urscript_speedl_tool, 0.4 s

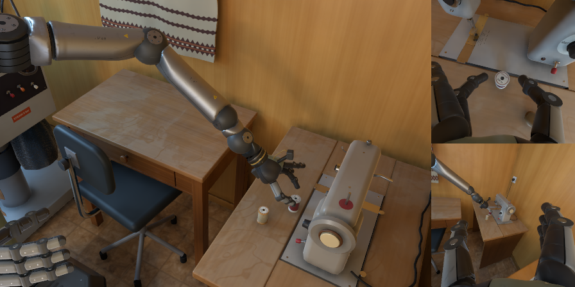R -257 504 367, 84 9 54, 54 -34 -77, 126, tips 0 -75 145, 23 74 147, 0 74 147, -23 74 147. L 242 860 779, 70 67 -24, -32 -1 -95, 54, tips 0 37 145, 23 -102 129, 0 -35 146, -23 -102 129. Camera 932, 1 65 76, 100 -1 0

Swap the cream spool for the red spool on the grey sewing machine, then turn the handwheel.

speedl(in_tool([0.000, 0.000, 0.000, 0.00, 0.00, 0.00]), a=5) # right
rq_move(0) # right
set_thumb([0.000, 0.000, 0.000]) # right
set_index([0.000, 0.000, 0.000]) # right
set_middle([0.000, 0.000, 0.000]) # right
set_ring([0.000, 0.000, 0.000]) # right
speedl(in_tool([-0.053, -0.003, 0.060, 0.00, 0.00, 0.00]), a=5) # left
rq_move(173) # left
set_thumb([0.000, -0.012, 0.000]) # left
set_index([0.000, 0.000, 0.000]) # left
set_middle([0.000, 0.013, 0.000]) # left
set_ring([0.000, 0.000, 0.000]) # left
